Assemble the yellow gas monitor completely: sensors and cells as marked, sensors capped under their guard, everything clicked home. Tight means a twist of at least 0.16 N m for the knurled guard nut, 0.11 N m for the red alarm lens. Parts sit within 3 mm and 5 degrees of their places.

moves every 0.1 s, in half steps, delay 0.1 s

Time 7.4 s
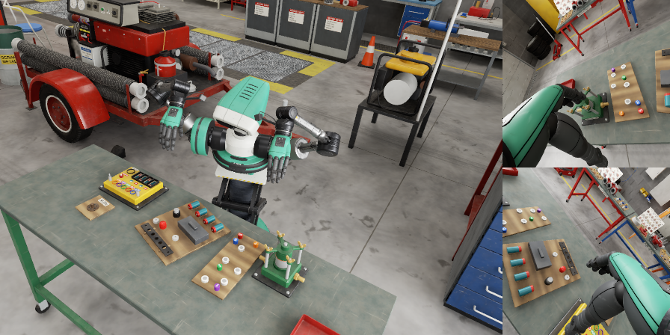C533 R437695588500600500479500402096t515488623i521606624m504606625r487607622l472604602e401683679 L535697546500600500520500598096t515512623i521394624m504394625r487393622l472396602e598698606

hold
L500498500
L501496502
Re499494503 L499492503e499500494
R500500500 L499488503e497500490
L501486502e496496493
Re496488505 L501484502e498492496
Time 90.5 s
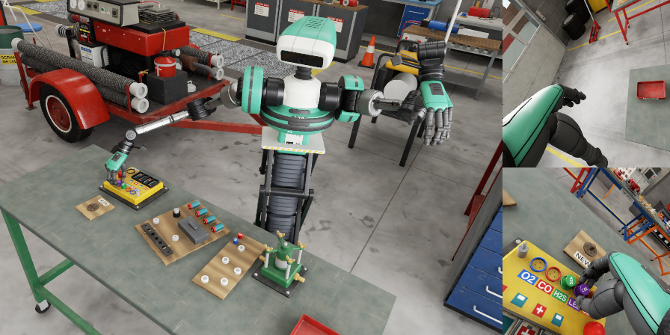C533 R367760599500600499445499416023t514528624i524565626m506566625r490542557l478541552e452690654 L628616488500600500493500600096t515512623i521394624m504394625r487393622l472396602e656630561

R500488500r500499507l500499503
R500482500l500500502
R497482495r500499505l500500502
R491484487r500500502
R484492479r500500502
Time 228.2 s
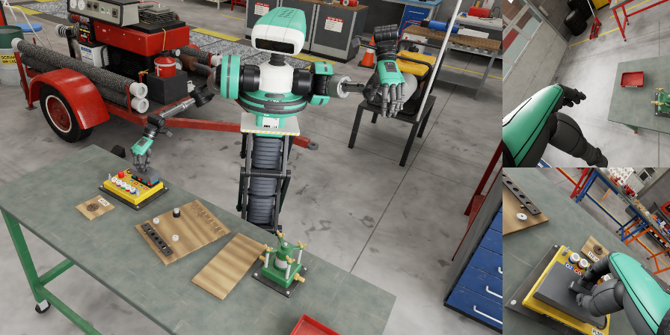C533 R393747610501600497443499418009t515534624i524557626m506558626r490542556l478541551e447696706 L610616528500600500488500599096t515512623i521394624m504394625r487393622l472396602e634630603

R494518497502500492500
R497514499
R500510500
R507504501
R513504502
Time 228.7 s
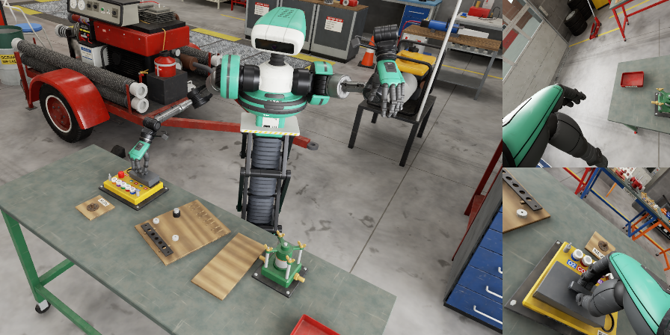C533 R392751610506600498443502418009t516534624i524557626m506557625r490543556l478541551e446697704 L610616528500600500488500599096t515512623i521394624m504394625r487393622l472396602e634630603

R512506505498500505500
R508504502494500510500
R504506503496500509500
R501508502498500505500
R498510501
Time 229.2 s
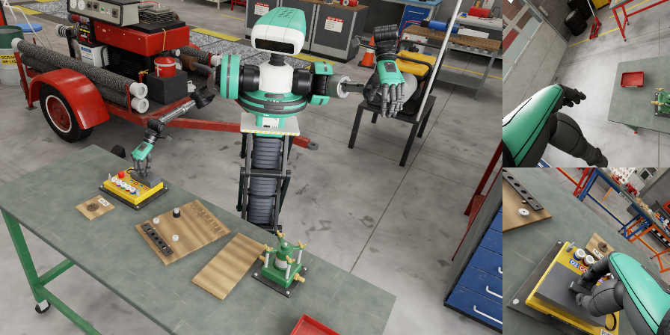C533 R394753610501600496443497418009t515534624i524557626m506557625r490543556l478541551e450698706 L609616528500600500488500599096t515512623i521394624m504394625r487393622l472396602e634630603

R497514499
R500516500
R500520500
R498524501
R500524500t502522492
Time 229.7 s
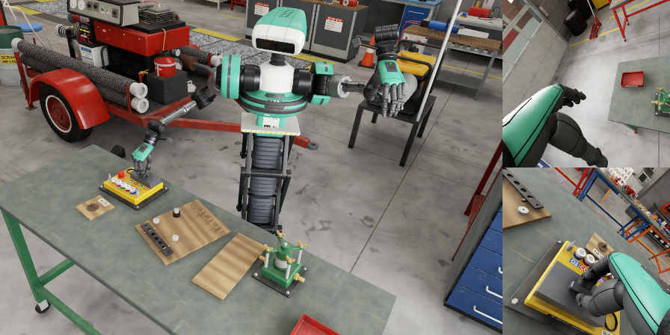C533 R394754610499600495444496418009t515534624i524557626m506557625r490543556l478541551e450698705 L610616529499600500488500599096t515512623i521394624m504394625r487393622l472396602e634630603

hold
hold
R498516501t502517494i498490496m499492496
R498508501t501506499i499497499m500497499
R500502500t500499500i500501500m500501500
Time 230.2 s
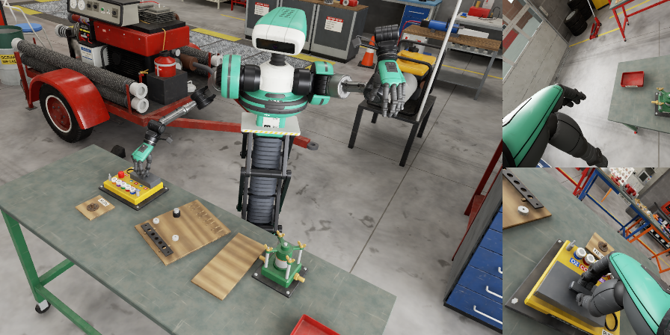C533 R394754610500600496444497418009t515534624i524557626m506558625r490543556l478541551e450698705 L610616529499600500488500599096t515512623i521394624m504394625r487393622l472396602e634630603

R500498500t500499500
Rt500498500i500502500m500502500
Rt500498500i500503500m500503500
R500498500t500495500i500507500m500506500r500499501l500499501
R500494500t500491500i500510500m500509500r500497503l500499504
